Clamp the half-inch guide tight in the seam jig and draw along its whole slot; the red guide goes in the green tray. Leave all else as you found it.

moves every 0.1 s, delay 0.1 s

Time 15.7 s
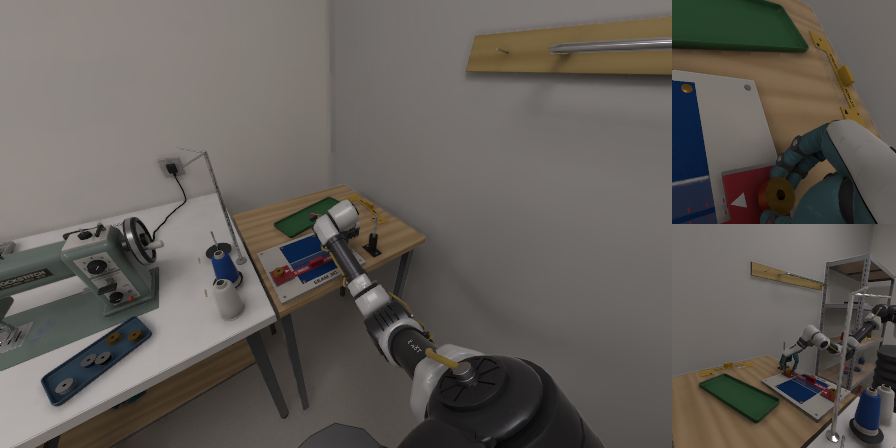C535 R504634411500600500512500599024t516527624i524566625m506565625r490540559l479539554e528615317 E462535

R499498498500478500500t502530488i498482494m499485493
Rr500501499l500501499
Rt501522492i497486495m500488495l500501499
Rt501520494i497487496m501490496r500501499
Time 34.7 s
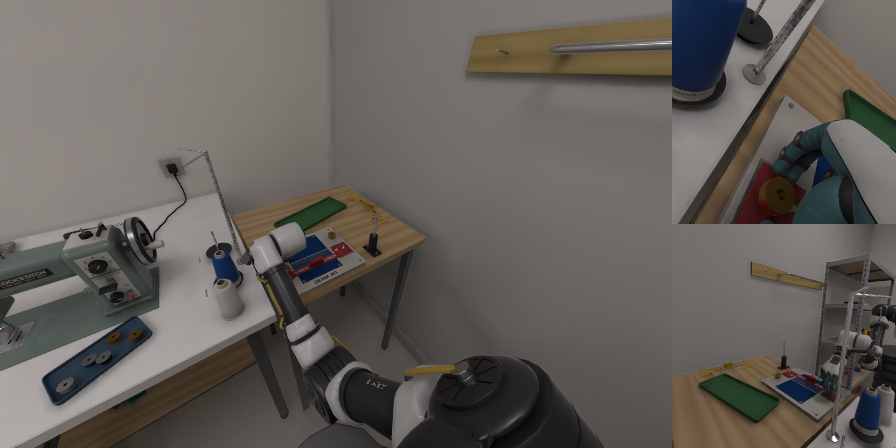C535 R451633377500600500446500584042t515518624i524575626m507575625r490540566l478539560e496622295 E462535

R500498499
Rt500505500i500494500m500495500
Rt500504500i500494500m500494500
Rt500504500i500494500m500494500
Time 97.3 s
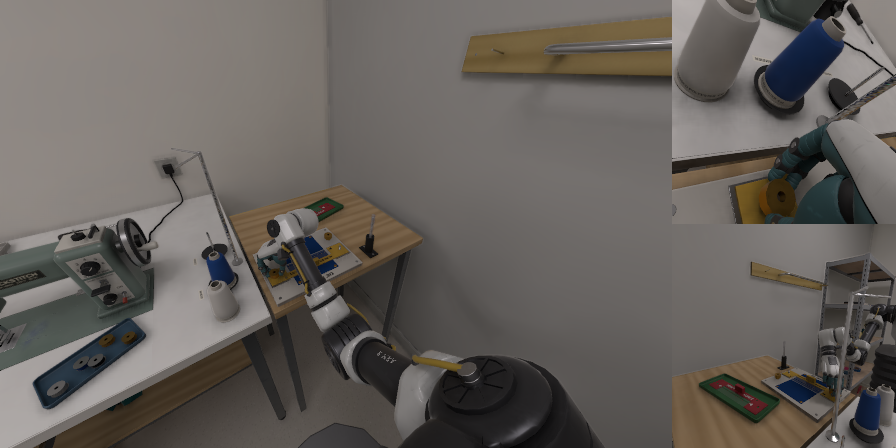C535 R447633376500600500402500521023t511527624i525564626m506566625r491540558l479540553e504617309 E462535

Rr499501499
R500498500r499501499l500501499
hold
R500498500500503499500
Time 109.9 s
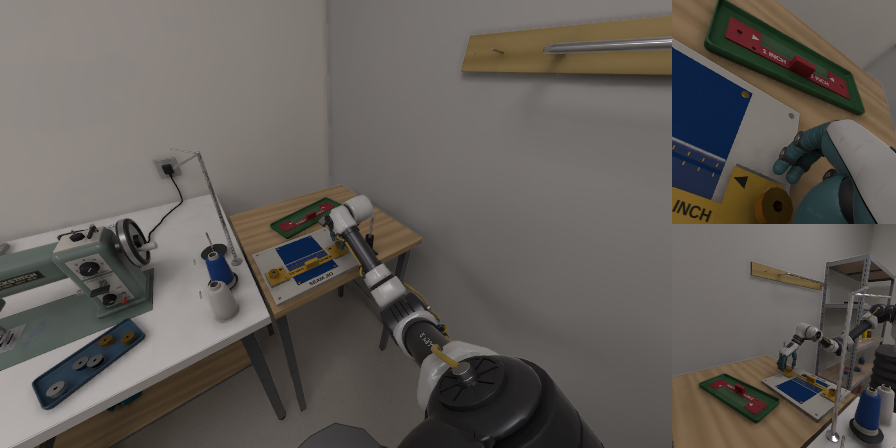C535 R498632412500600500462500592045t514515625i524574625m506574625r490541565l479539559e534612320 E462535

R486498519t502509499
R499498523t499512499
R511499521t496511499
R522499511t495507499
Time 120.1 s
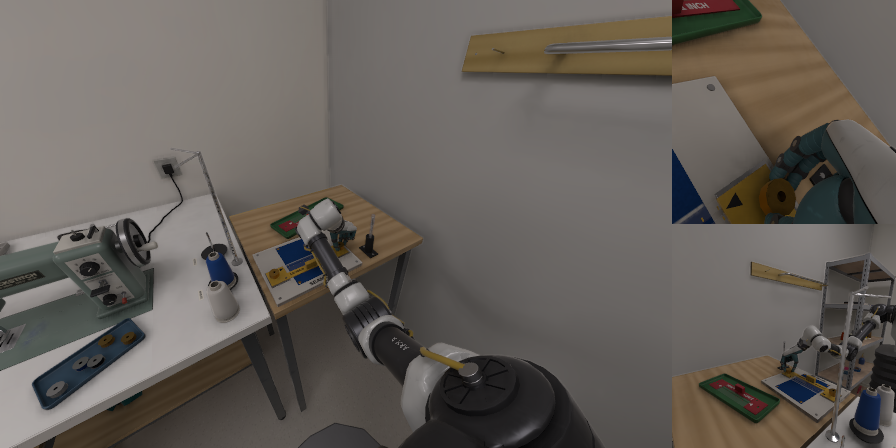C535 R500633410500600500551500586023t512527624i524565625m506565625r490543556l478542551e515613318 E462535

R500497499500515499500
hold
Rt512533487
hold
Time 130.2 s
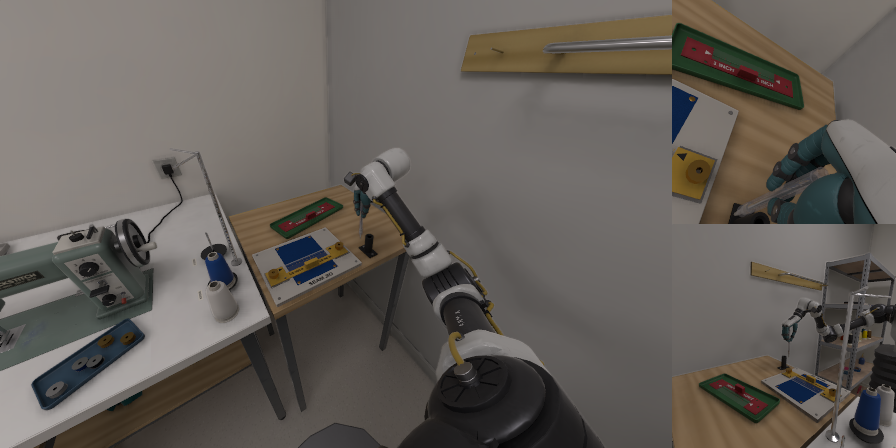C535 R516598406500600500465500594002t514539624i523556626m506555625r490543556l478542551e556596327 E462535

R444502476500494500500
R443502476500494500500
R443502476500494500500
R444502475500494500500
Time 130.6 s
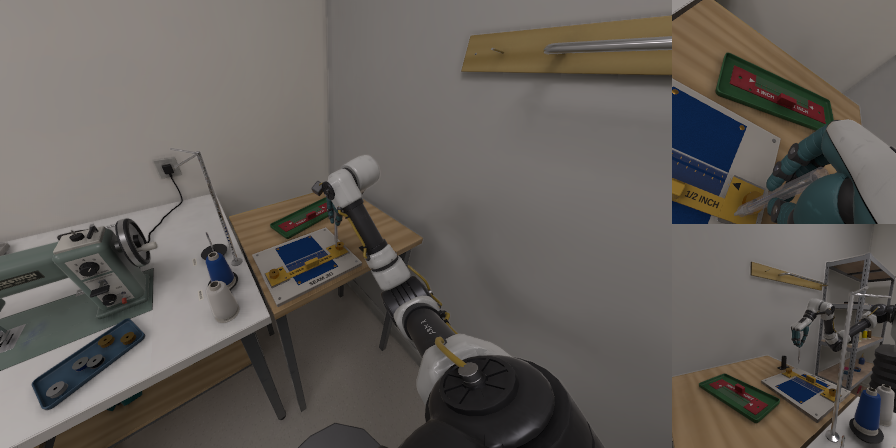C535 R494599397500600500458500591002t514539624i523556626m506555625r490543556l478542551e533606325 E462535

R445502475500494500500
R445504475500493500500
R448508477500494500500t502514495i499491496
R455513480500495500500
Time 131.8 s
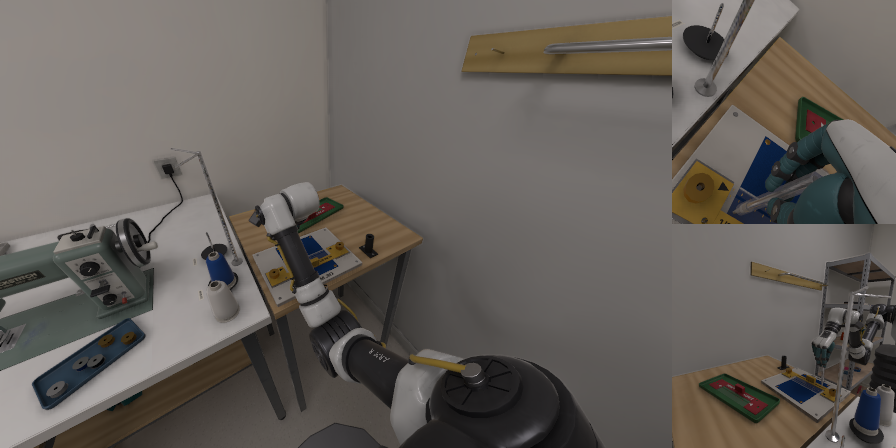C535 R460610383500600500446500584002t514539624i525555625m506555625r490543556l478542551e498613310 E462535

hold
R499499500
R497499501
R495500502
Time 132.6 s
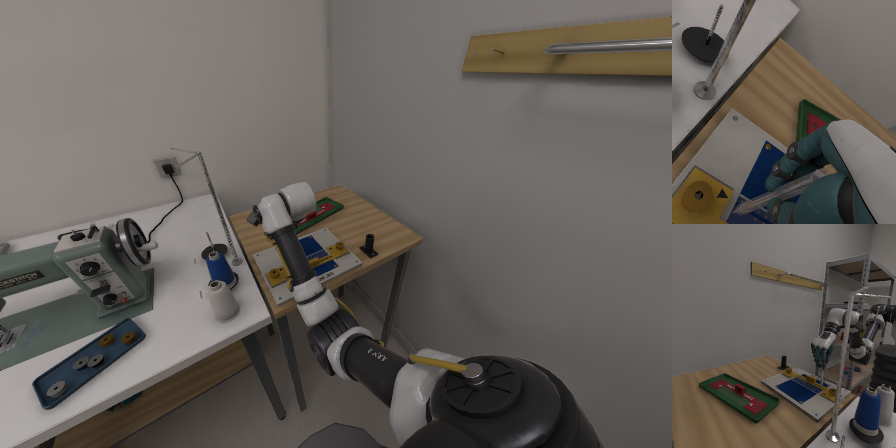C535 R457610385500600500446500584002t514539624i525555625m506555625r490543556l478542551e497613310 E462535

R496500502
R496500501
R496500501
R496501501
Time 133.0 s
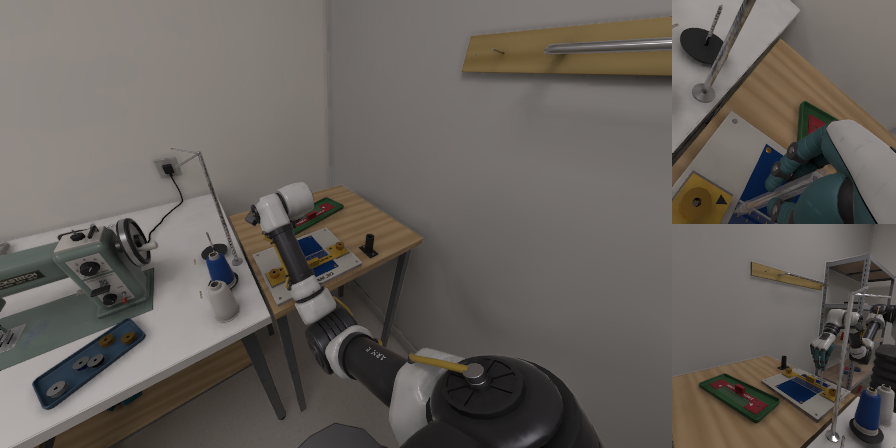C535 R456611386500600500446500584002t514539624i525555625m506555625r490543556l478542551e496612311 E462535

R496502501
R498503500
R499503499t503514495m500492496
R500504499
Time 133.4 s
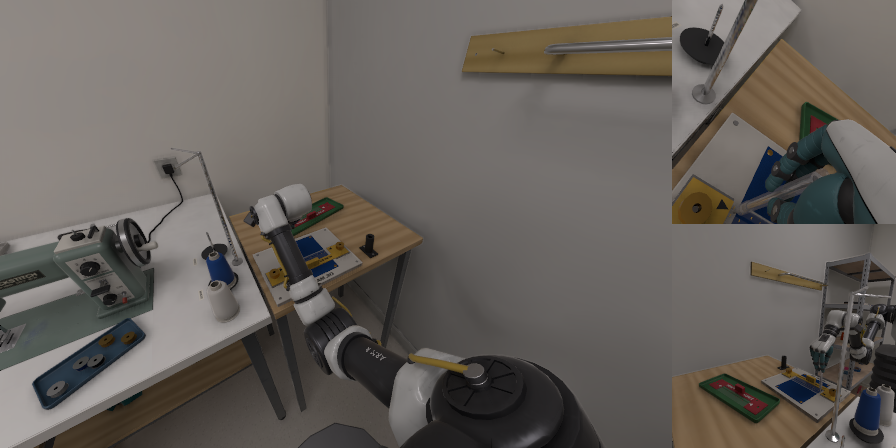C535 R455613387500600500446500584002t514539624i525555625m506555625r490543556l478542551e495612310 E462535

R500504499
hold
R500498498
hold
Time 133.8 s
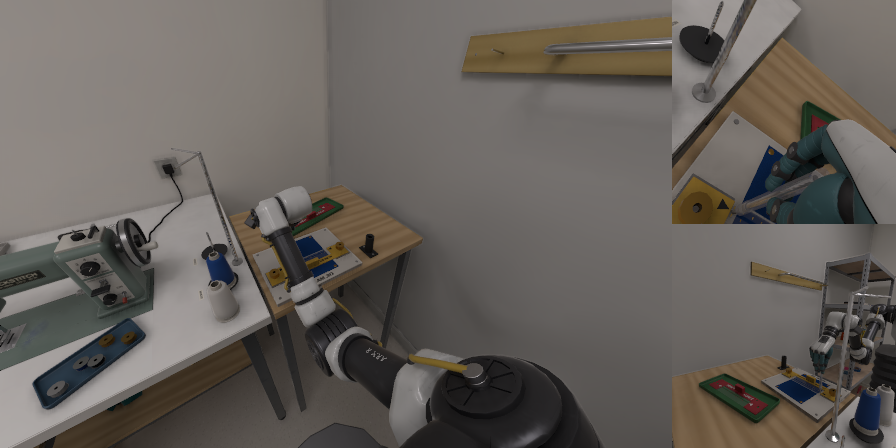C535 R455614387500600500446500584002t515539624i525555625m506555625r490543556l478542551e496612310 E462535

hold
hold
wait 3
R502499499
R504499501
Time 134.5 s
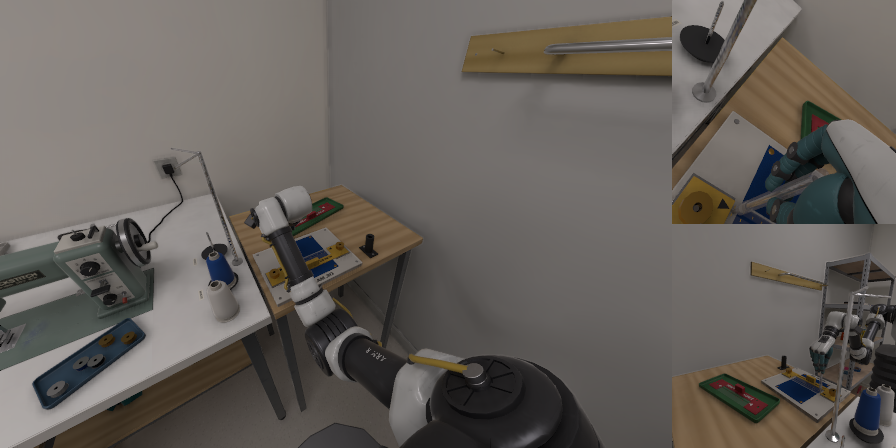C535 R455614387500600500446500584002t515539624i525555625m506555625r490543556l478542551e496612310 E462535

R505499502
R505499502
R505499502
R505499502
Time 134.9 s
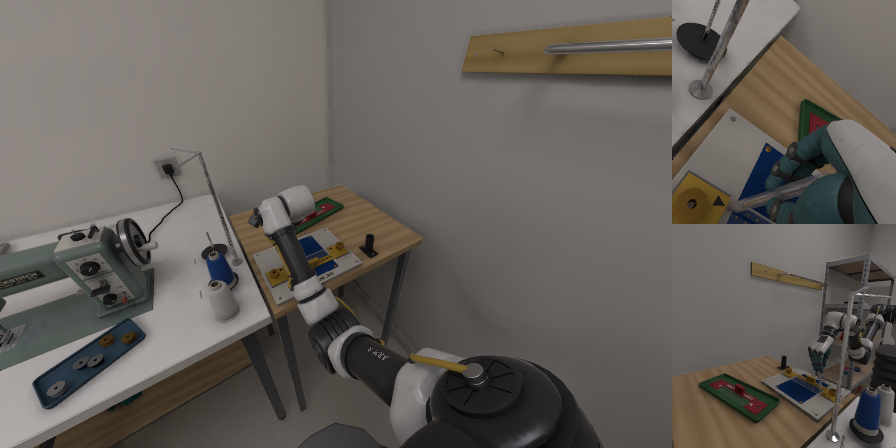C535 R457614388500600500446500584002t515539624i525555625m507555625r490543556l478542551e498612311 E462535

R505499502
R505499502
R506499502
R506498502
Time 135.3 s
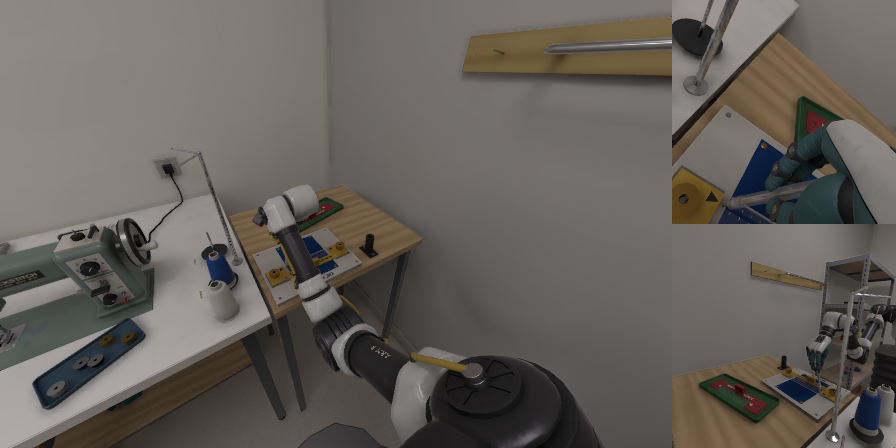C535 R459614390500600500446500584002t515539624i525555625m507555625r490543556l478542551e500612312 E462535

R507498503
R507499503
R508499504
R509499504
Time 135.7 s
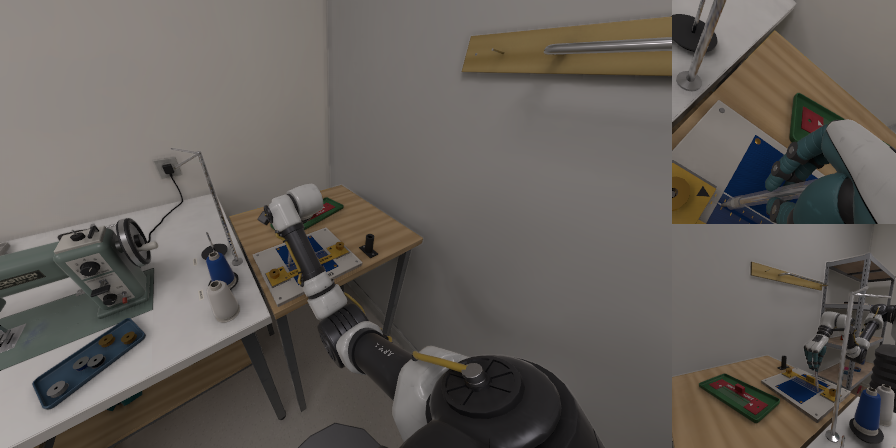C535 R461614391499600500446500584002t515539624i525555625m507555625r490543556l478542551e502612314 E462535

R510499505
R510499505
R510499505
R509499505t503514495i497493498m499491496
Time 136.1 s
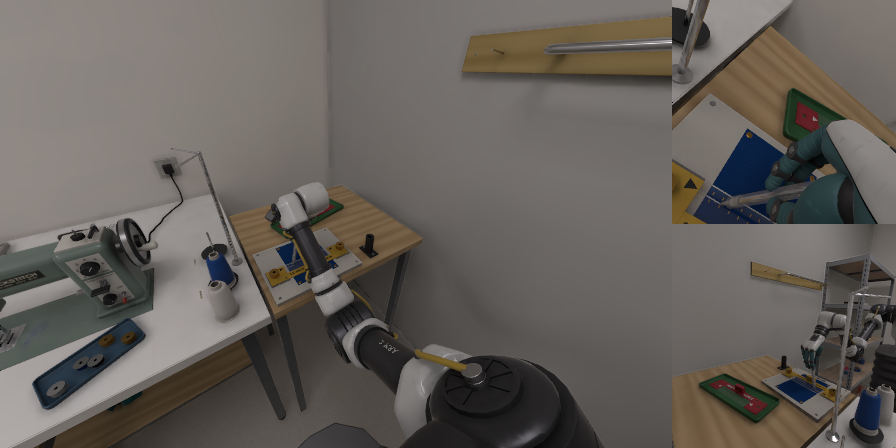C535 R465614394500600500446500584002t515539624i525555625m507555625r490543556l478542551e506612316 E462535

R509498505
R509498505
R510499505
R510499505i498491497
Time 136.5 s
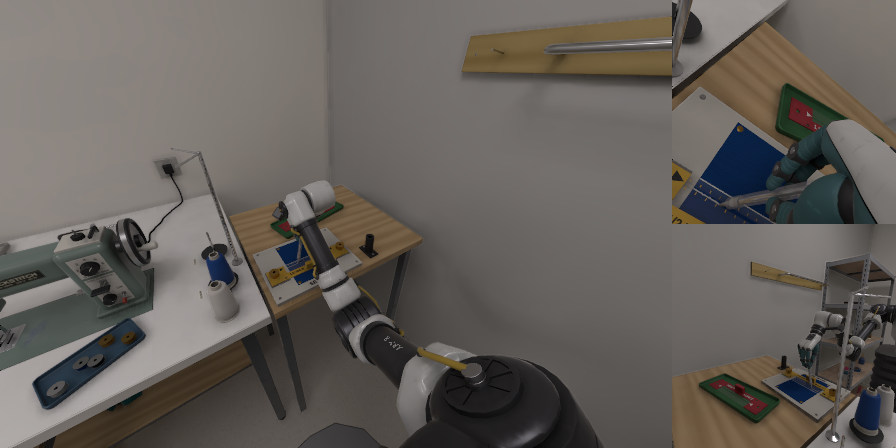C535 R469614396499600500446500584002t516539624i524556625m506555626r490543556l478542551e510611318 E462535

R510499504
R510499504
R509499505
R509499505
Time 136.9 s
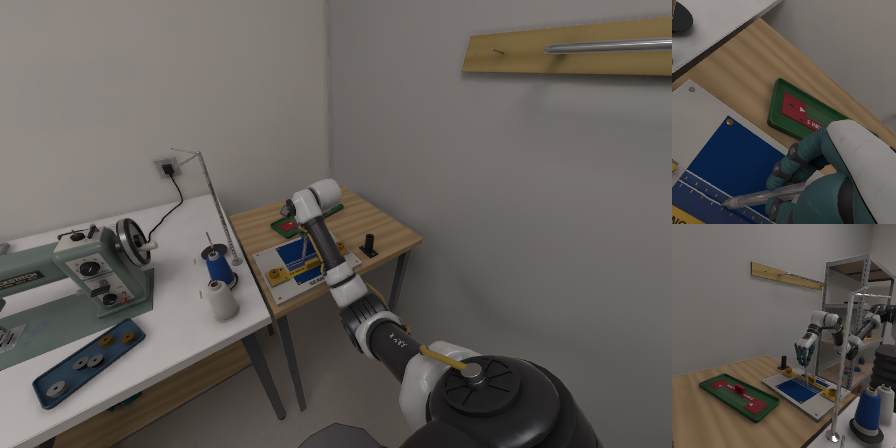C535 R473614399499600500446500584002t516538624i524556625m506555626r490543556l478542551e514611320 E462535

R509499505
R510499505
R510499505
R510498505
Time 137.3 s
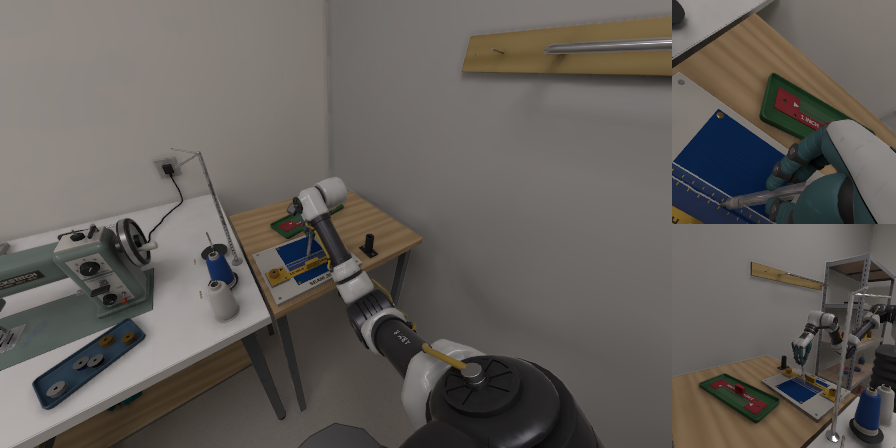C535 R477614401499600500446500584002t516538624i524556625m506555626r490543556l478542551e517610321 E462535

R509499504t501514495
R510499504
R509499504
R510498505501500499500
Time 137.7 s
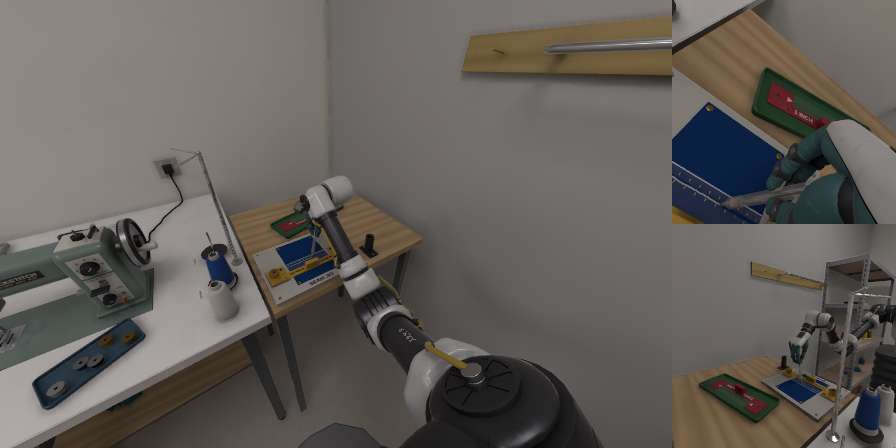C535 R480614404499600500446500584002t516538624i524556625m506555626r490543556l478542551e521609323 E462535

R510498505
R510499505
R509499505
R509499505
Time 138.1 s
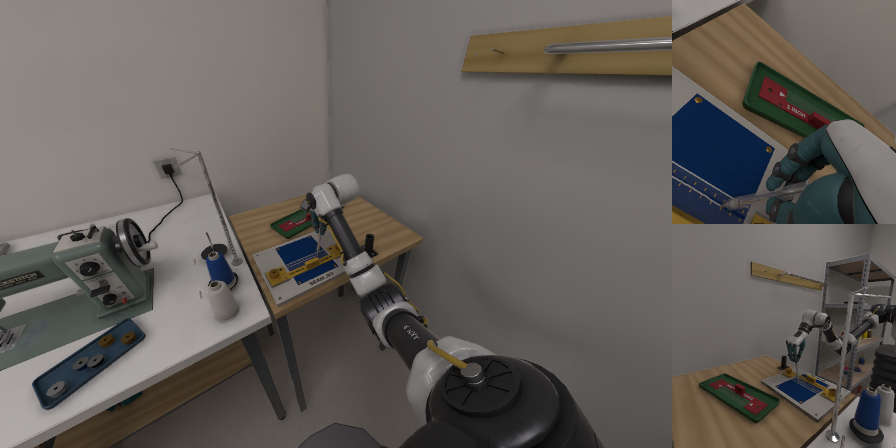C535 R485614406500600500446500584002t516538624i524556625m506555626r490543556l478542551e524608324 E462535

R509498505
R510499505
R509499504t500514495m500492495
R510498505
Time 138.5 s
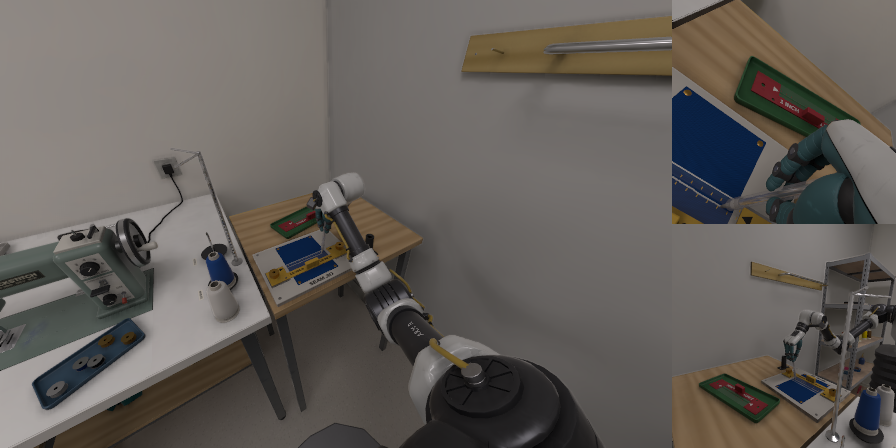C535 R488614409500600500446500584002t516538624i524556625m506555626r490543556l478542551e527606325 E462535

R509499505
R509498505
R508498503
R506498502
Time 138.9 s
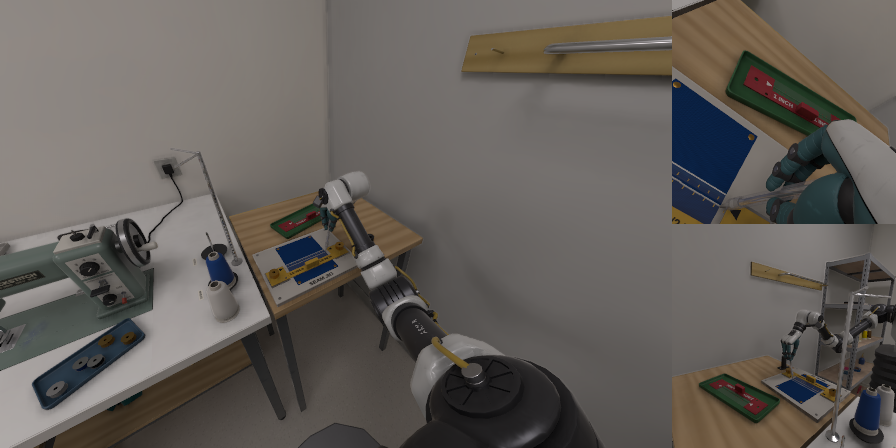C535 R492614411500600500446500584002t515538624i524556625m506555625r490543556l478542551e530605326 E462535

R503498500
hold
R501498499
hold
R500498498500500500500
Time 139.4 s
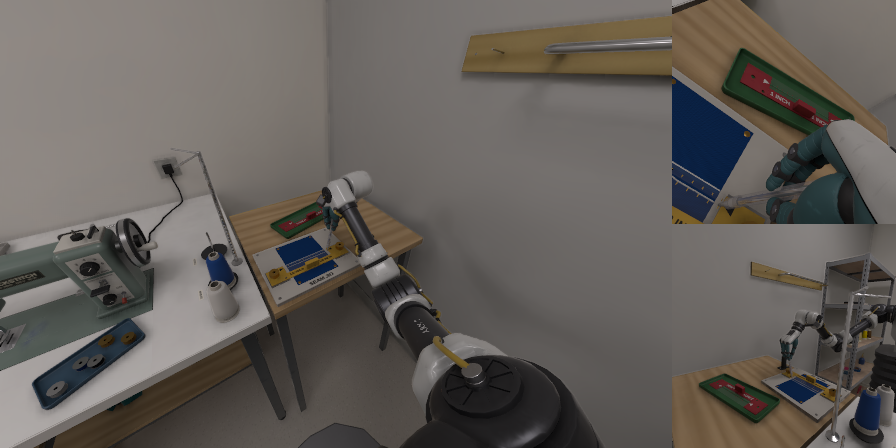C535 R494614412500600500446500584002t515538624i524556625m507555625r490543556l478542551e531604327 E462535

R499495498
R498491497
R498486497
R498482497
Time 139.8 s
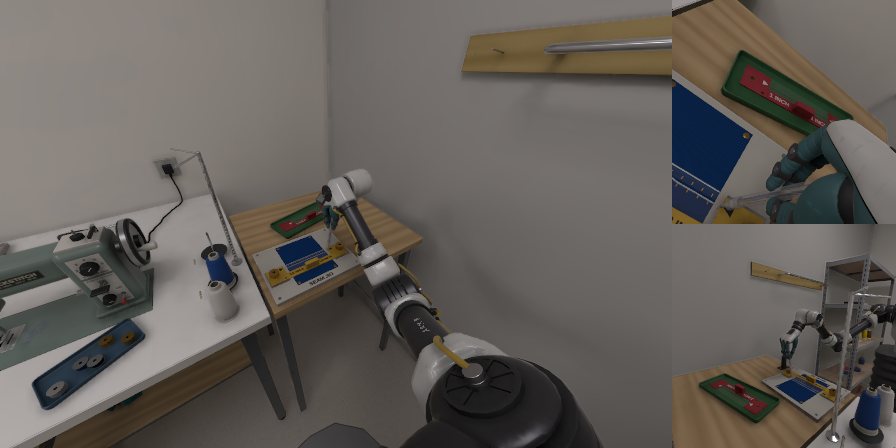C535 R493613412499600500446500584002t515538624i524556625m507555625r490543556l478542551e531604327 E462535

R499476498
R501468498
R514468499501503499500
R532473499500507499500
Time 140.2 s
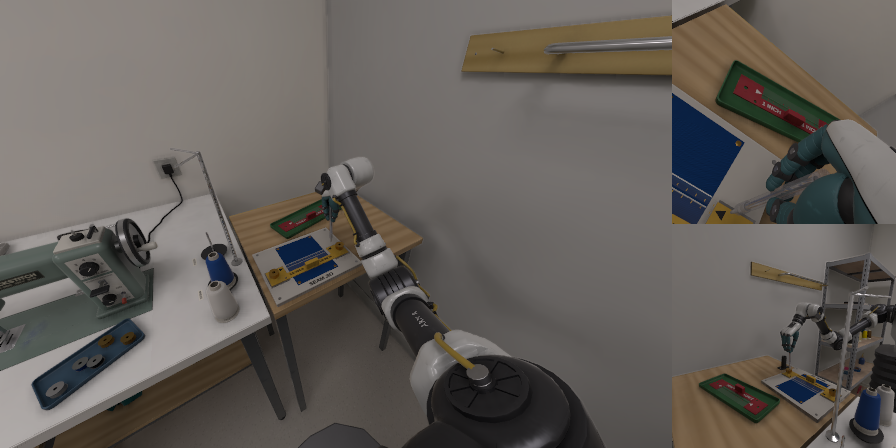C535 R494603412500600500446500584002t515538624i524556626m507555625r490543556l478542551e529600329 E462535

R548482500500510500500
R555489500500511500500
R554496500500511500500
R551497500500511500500
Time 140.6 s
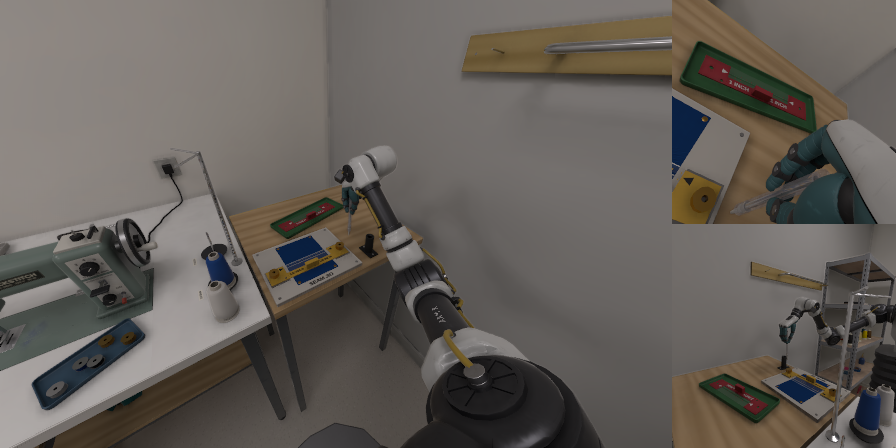C535 R512597412500600500458500591002t515538624i524556626m507555625r490543556l478542551e543596330 E462535

R541497500500509500500
R530496499500506500500
R517497499500504500500
hold
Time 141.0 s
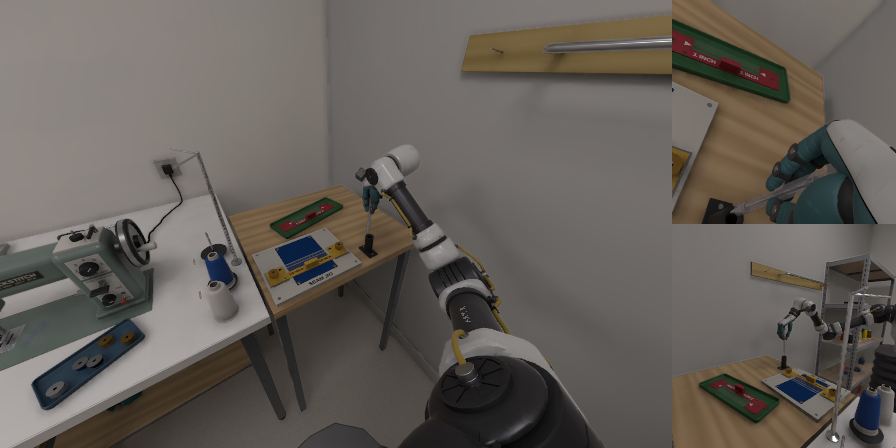C535 R527597413500600500468500595002t515538624i524556626m507555625r490543556l478542551e560591327 E462535

hold
hold
R499501497502500499500
R499504495503500498500
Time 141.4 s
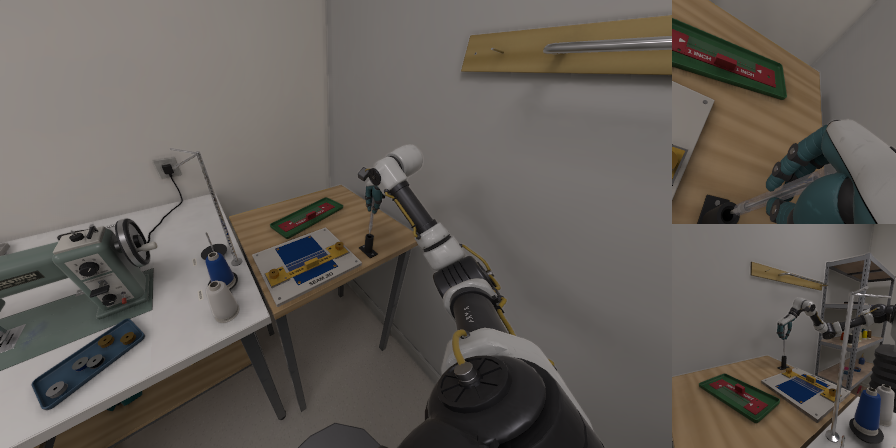C535 R528597413500600500470500595002t515538624i524556626m507555625r490543556l478542551e563590327 E462535

R499509494503500498500
R499512496
R499516498
R499519499
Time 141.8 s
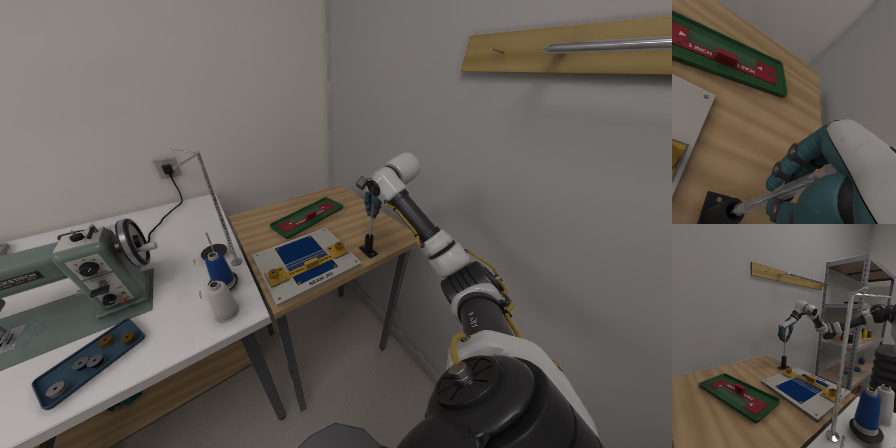C535 R528601412502600503470497595002t515538624i524556626m507555625r490543556l478542551e566592324 E462535

R499522499
R500522499t500513496
R500521499
R499519498
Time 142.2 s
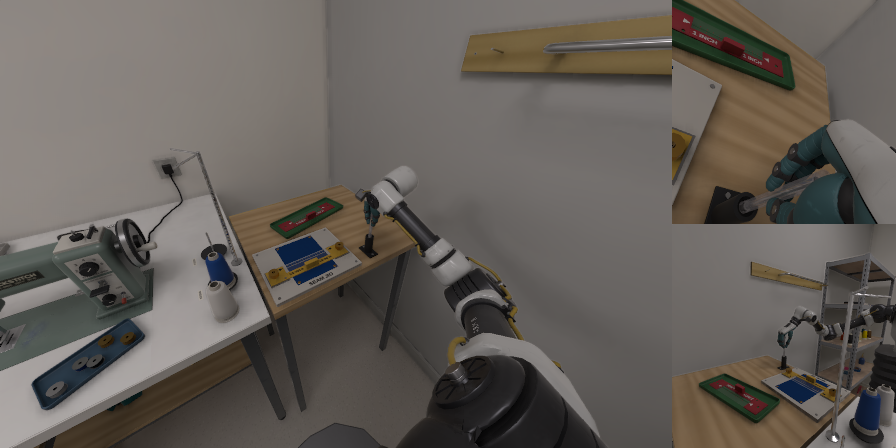C535 R528610412502600503470498595002t515538624i524556625m507555625r490543556l478542551e568594321 E462535

R499514498
R499508499
R499503499
R499500499
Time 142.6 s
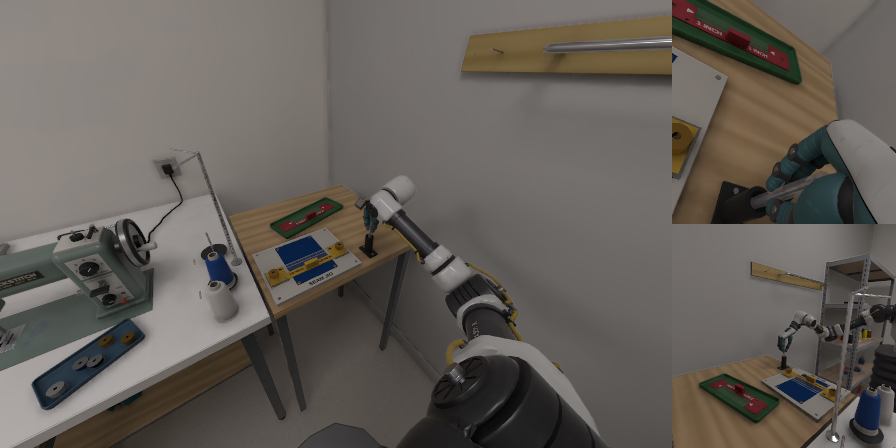C535 R528616412502600503470498595002t515538624i524556625m506555625r490543556l478542551e569597320 E462535

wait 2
Rt500507497i499496498m499496498
Rt501500500i500499500m500499500
Rt500498500i500502500m500502500
Rt500496500i500504500m501504500
Rt500490500i500510500m500511500r500499502l500499501
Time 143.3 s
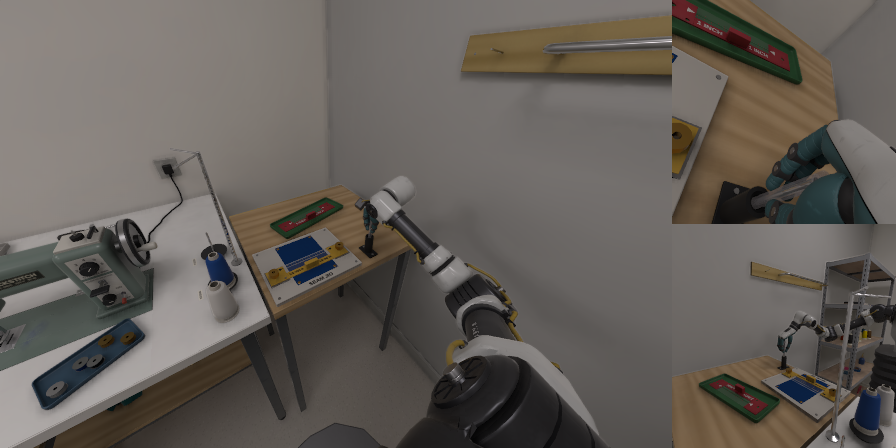C535 R528616412502600503470498595006t515536624i524557626m506556625r490543556l478542551e568597320 E462535

Rt500480500i500520499m500521499r500500504l501498505
Rt500483500i499519499m500521499r500499504l500499504
Rt500490500i499511500m500511500l501498504
Ri500502501r500497504l500499504
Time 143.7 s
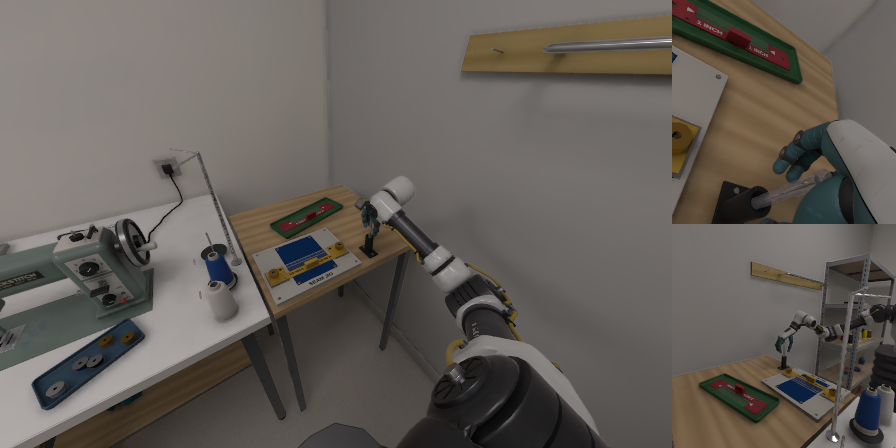C535 R528616412502600503470498595044t515518624i524577625m506577624r490542560l478540555e568597320 E462535

Rm500499501r500498504l501499504
Ri500499500r500499504l500501503
Rm500499500r500500502l500500501
Rr500500502l500500501
hold
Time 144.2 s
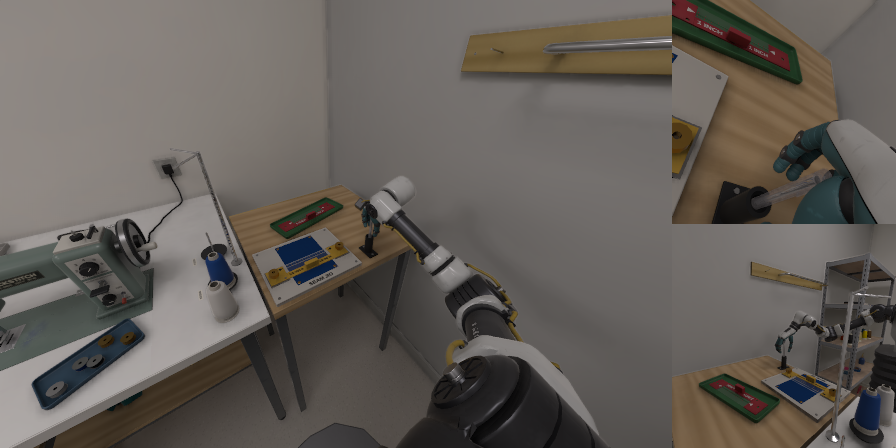C535 R528616412502600503470498595045t515517624i523577625m506577625r490540566l478539559e568597320 E462535

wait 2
R502497499
R506494501
R512487503499500501500
R517479505498500502500
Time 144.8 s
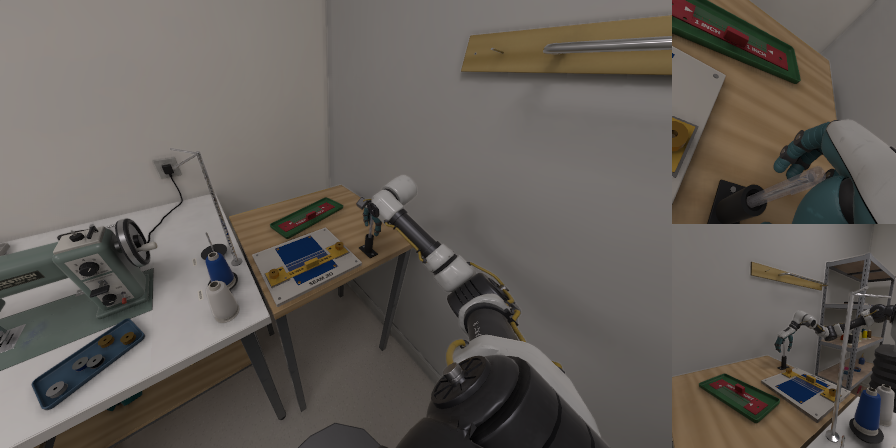C535 R530615412502600503470498595045t515517624i523577625m506577625r490540566l478539560e569596320 E462535

R518468505498499502500
R512456502
R498453496500495500500
R482461488502488499500
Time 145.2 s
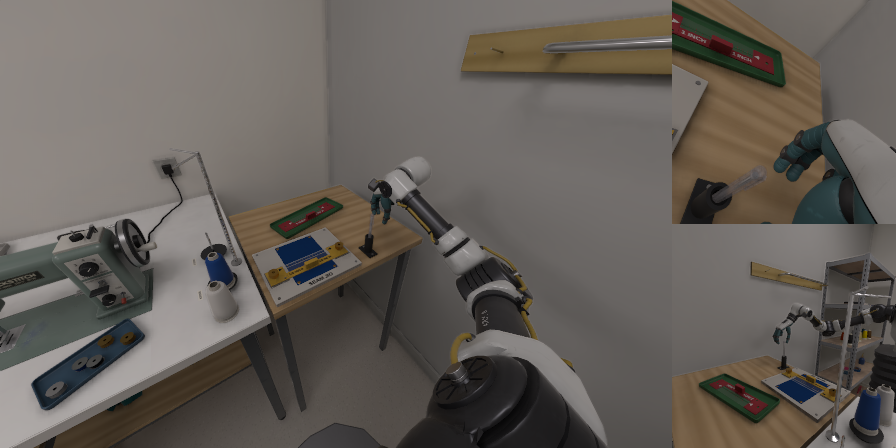C535 R535602414500600501468499595045t515517624i523577625m506577625r490540566l478539560e572587322 E462535

R471473482504483499500
R469482480505481499500
R469487480505481499500
R468489480505481500500
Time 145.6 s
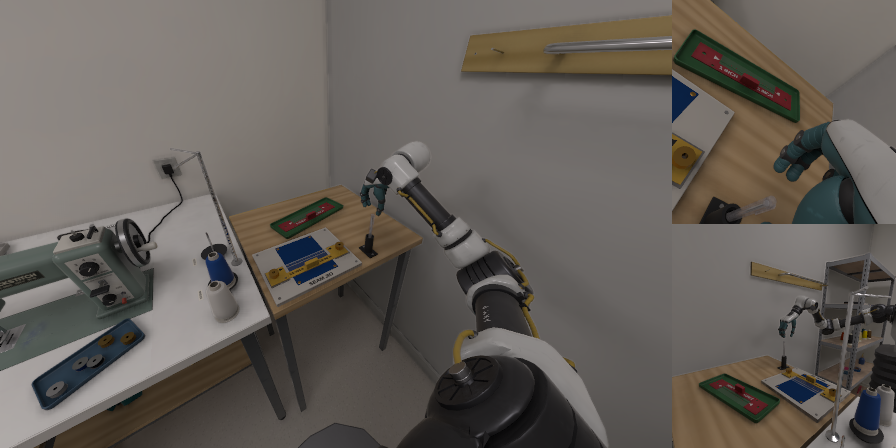C535 R525592408501600506448495585045t515517624i523577625m506577625r490540566l478539560e573584324 E462535

R468489480504482500500
R468489481504482500500
R468489481504481499500
R471491483504483499500
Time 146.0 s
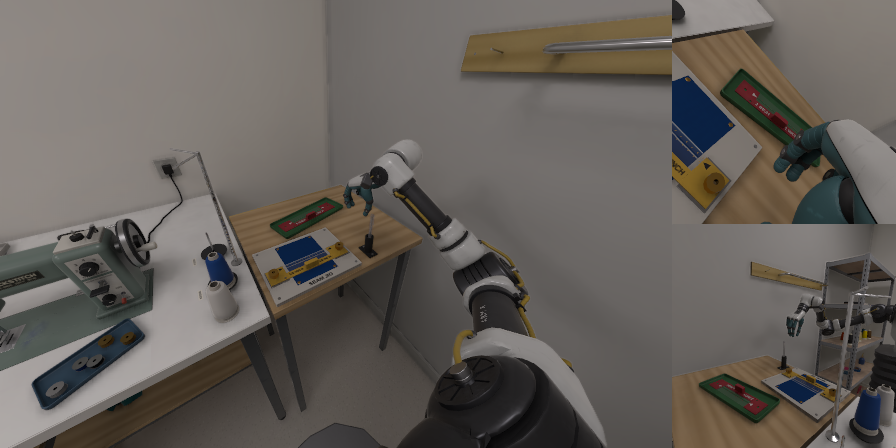C535 R513588401499599513428490569045t515517624i523577625m506577625r490540566l478539560e571585324 E462535

R476492485504486500500
R482493488503489500500
R488494492502493500500
hold
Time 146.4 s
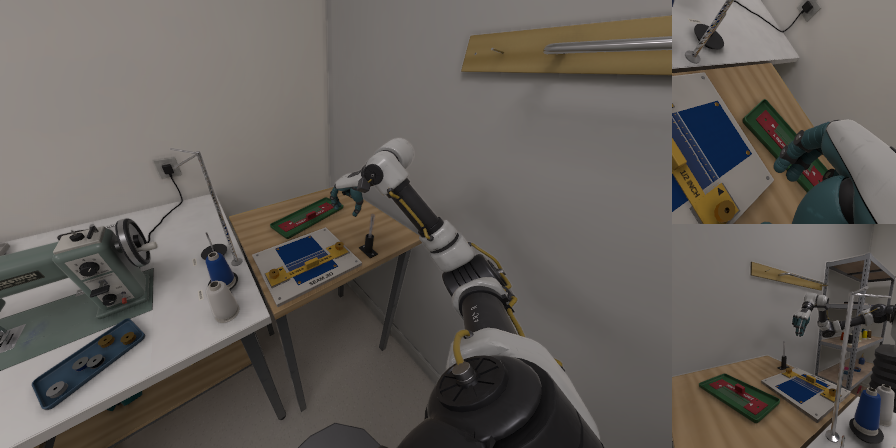C535 R504586396497598517416488553045t515517624i523577625m506577625r490540566l478539560e567588326 E462535

R498498499500499500500
hold
hold
hold
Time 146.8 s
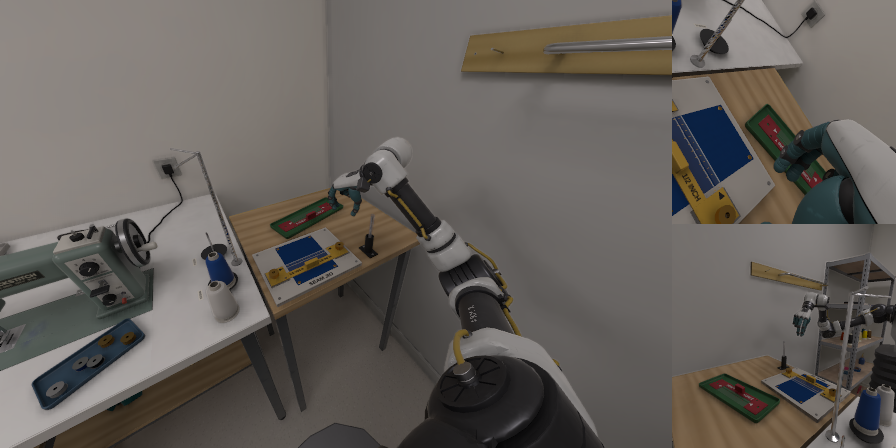C535 R503586396497598517415488552045t515517624i523577625m506577625r490540566l478539560e565589326 E462535

R499498498
hold
hold
hold
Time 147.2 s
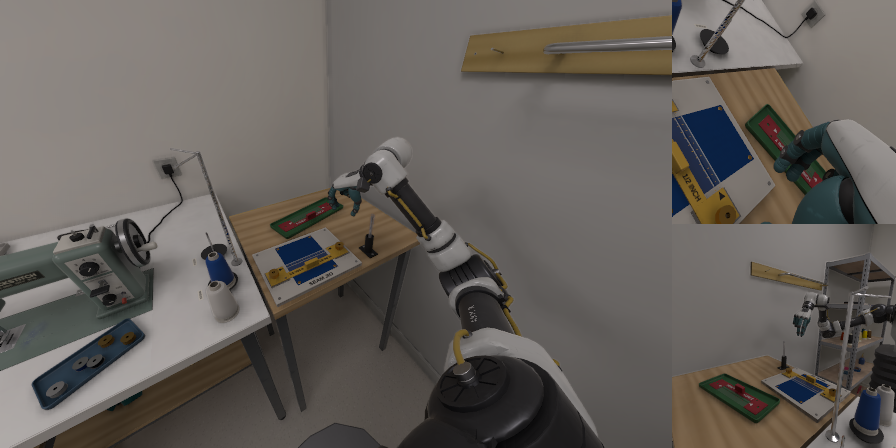C535 R503586395497598517415488552045t515517624i523577625m506577625r490540566l478539560e565589326 E462535

hold
hold
hold
hold
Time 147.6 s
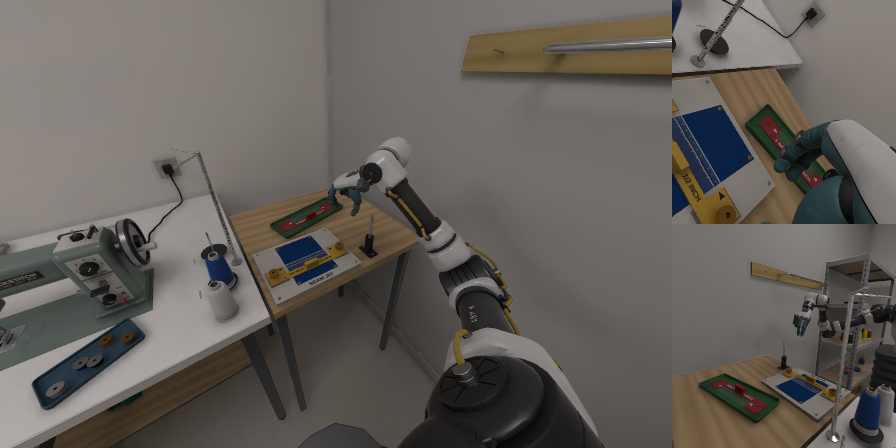C535 R503586395497598517415488552045t515517624i523577625m506577625r490540566l478539560e565589326 E462535

done
